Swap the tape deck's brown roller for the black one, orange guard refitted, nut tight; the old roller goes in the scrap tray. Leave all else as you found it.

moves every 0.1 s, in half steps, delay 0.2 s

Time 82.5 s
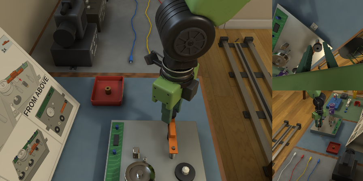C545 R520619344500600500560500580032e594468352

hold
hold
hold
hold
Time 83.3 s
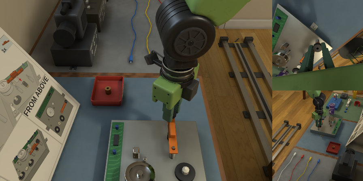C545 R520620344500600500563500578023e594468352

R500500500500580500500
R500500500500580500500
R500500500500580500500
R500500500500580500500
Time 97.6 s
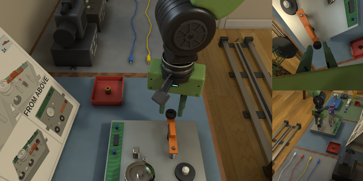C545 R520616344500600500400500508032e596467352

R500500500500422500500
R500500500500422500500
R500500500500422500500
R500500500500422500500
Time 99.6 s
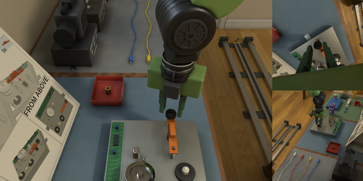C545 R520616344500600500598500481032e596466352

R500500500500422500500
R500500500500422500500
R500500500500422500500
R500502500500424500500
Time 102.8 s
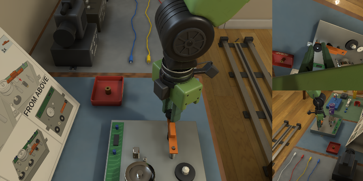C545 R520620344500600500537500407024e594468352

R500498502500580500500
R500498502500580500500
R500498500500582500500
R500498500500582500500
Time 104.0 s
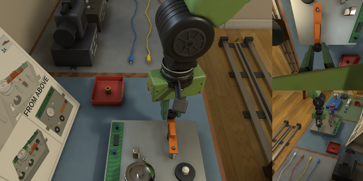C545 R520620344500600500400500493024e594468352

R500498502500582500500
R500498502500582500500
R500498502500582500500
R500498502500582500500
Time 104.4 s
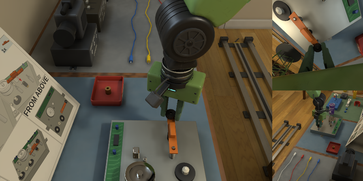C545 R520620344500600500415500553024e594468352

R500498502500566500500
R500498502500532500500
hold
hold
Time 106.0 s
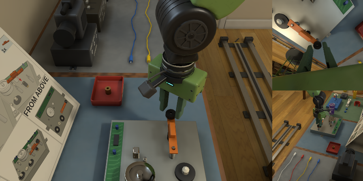C545 R520616344500600500411500546031e596466352

R500502500500420500500
R500500500500420500500
R500500500500420500500
R500500500500420500500
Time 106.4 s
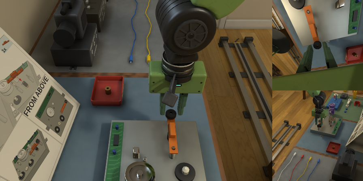C545 R520616344500600500401500486031e596466352

R500500500500420500500
R500500500500420500500
R500500500500420500500
R500500500500420500500
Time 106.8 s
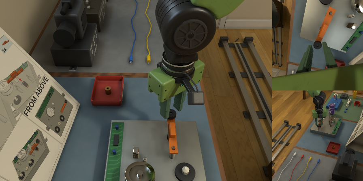C545 R520616344500600500427500432031e596466352

R500500500500420500500
R500500500502420500500
R500500500502420500500
R500500500500420500500
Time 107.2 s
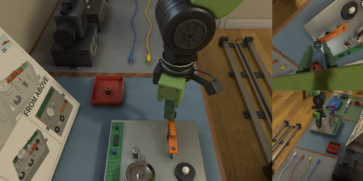C545 R520616344500600500480500402031e596466352

R500500500500420500500
R500500500500422500500
R500500500500422500500
R500500500500420500500
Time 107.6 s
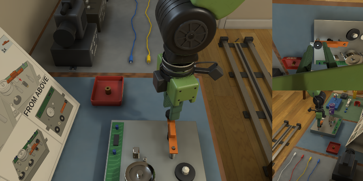C545 R520616344500600500540500408031e596466352

R502500500500420500500
R500500500500420500500
R500500500500420500500
R500500500500420500500
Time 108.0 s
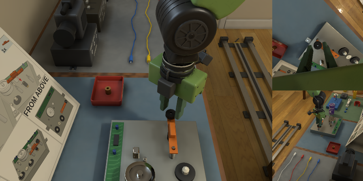C545 R520616344500600500585500448031e596466352

R500498500500420500500
R500500500500420500500
R500500500500420500500
R500500500500420500500
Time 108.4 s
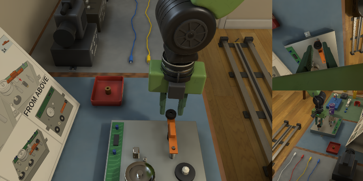C545 R520616344500600500600500507031e596466352

R500500500500420500500
R500500500500422500500
R500510500500434500500
R500522500500452500500
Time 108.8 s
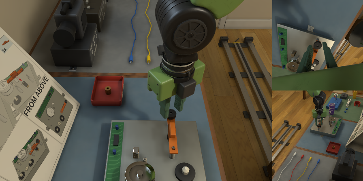C545 R520616344500600500578500563031e596466352

R500520500500472500500
R500508500
hold
R500502500500500500469
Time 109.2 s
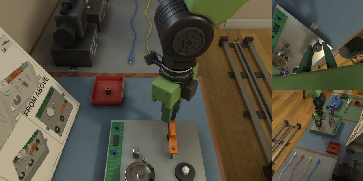C545 R520620344500600500560500580031e594468352

hold
hold
hold
hold
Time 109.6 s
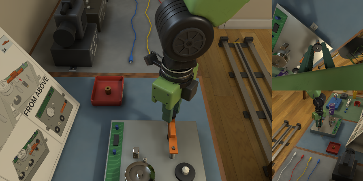C545 R520620344500600500560500580024e594468352

hold
R500498500500502500500
R500498500500526500500
R500498502500558500500
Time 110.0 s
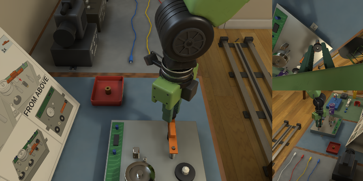C545 R520620344500600500561500580024e594468352

R500498502500576500500
R500498500500582500500
R500498500500582500500
R500498500500582500500
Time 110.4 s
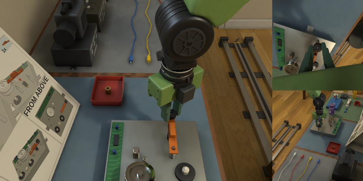C545 R520620344500600500592500539024e594468352

R500498502500582500500
R500498502500580500500
R500498500500580500500
R500498500500582500500
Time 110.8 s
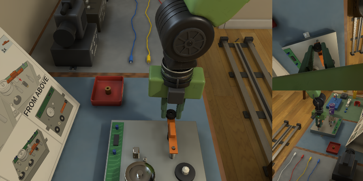C545 R520620344500600500597500477024e594468352

R500498500500582500500
R500498502500582500500
R500498502500582500500
R500498500500582500500
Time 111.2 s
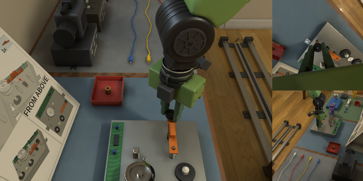C545 R520620344500600500566500424024e594468352

R500498500500580500500
R500498500500580500500
R500498502500582500500
R500498502500582500500
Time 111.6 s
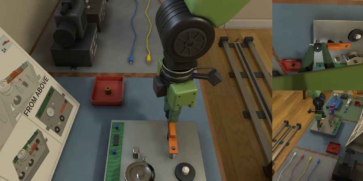C545 R520620344500600500509500400024e594468352

R500498502500582500500
R500498500500582500500
R500498500500580500500
R500498502500580500500
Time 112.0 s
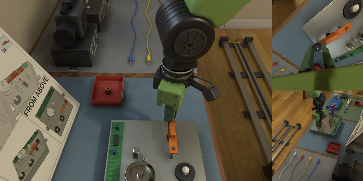C545 R520620344500600500449500414024e594468352

R500498502500582500500
R500498502500582500500
R500498500500582500500
R500498500500582500500
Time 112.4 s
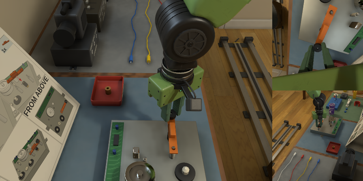C545 R520620344500600500408500460024e594468352

R500498502500582500500
R500498502500582500500
R500498502500582500500
R500498500500582500500
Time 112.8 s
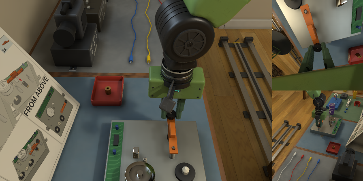C545 R520620344500600500402500521024e594468352

R500498500500582500500
R498498500500584500500
R498498500500586502500
R498498500500582502500
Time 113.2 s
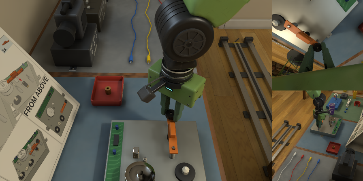C545 R520620344501600500432500573024e594468352

R500500502500554500500
hold
hold
R500500500500502500510
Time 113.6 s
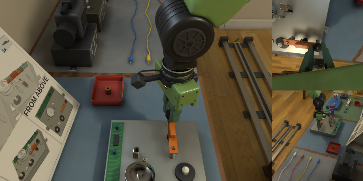C545 R520620344500600500465500594024e594468352

R500500500500502500505
hold
R500500500
R500500500500496500500
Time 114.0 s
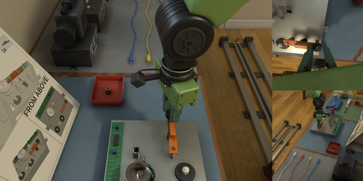C545 R520620344500600500466500594029e594468352

R500500500500468500500
R500500500500436500500
R500500500500422500500
R500500500500420500500
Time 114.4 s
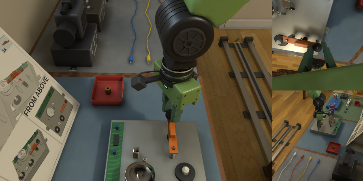C545 R520620344500600500444500583029e594468352

R500500500500420500500
R500500500500420500500
R500500500500434500500
R500500500500466500500
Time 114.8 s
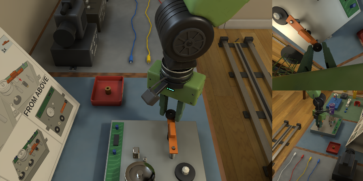C545 R520620344500600500406500535029e594468352

R500500500500490500500
hold
R500500500500500500471
hold
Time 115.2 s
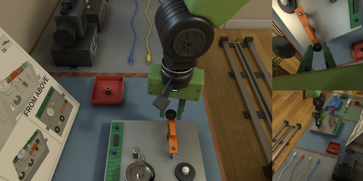C545 R520620344500600500402500520029e594468352

hold
hold
hold
hold
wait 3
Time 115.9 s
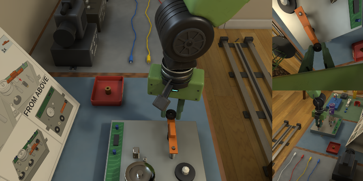C545 R520620344500600500402500520024e594468352

hold
R500500500500514500500
R500500500500544500500
R500500500500570500500
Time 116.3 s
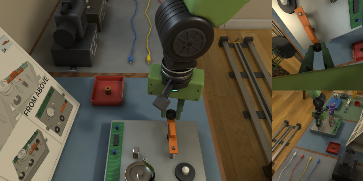C545 R520620344500600500403500524024e594468352

R500500500500582500500
R500500500500584500500
R498500500500574500500
R498500500500544500500
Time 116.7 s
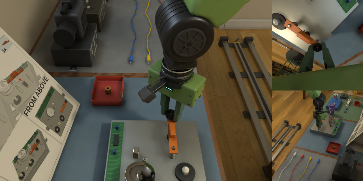C545 R520620344500600500430500572024e594468352

hold
hold
R500500502500502500510
R500500502500502500507
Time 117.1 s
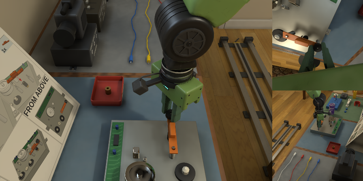C545 R520620344500600500444500583024e594468352

hold
hold
hold
R500486498
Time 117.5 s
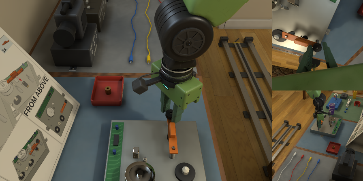C545 R520620344500600500445500583031e594468352

R500464500500500500529
R506442501
R514426502500500500540
R530420502500500500540
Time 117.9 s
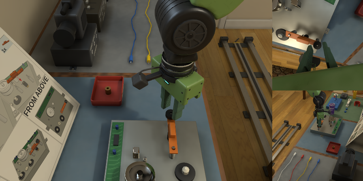C545 R520613344500600500445500584039e598465352

R548422505500500500540
R558438505500500500538
R556458504
R540480504
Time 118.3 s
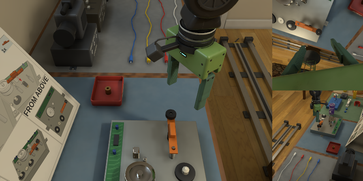C545 R530597345499600500445500583095e614454354

R518492503
hold
hold
hold
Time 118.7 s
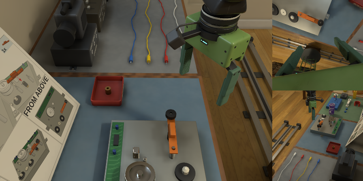C545 R535594346500600500445500583104e619451354

hold
hold
R500502500
hold
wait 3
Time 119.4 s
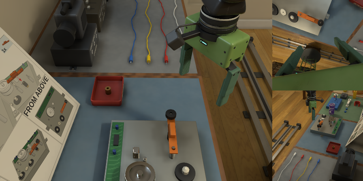C545 R535594346500600500445500583104e619451354

hold
hold
hold
hold
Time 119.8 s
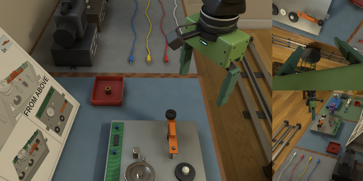C545 R535594346500600500445500583104e619451354

hold
hold
hold
hold
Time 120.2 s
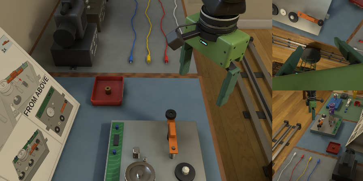C545 R535594346500600500445500583104e619451354

done
